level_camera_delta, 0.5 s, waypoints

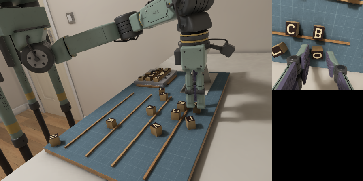R 126 235 442, 1 100 0, 39 -1 92, 30. Base. Camera 295, -6 39 92, 99 16 0

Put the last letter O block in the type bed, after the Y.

R500503500500500500483
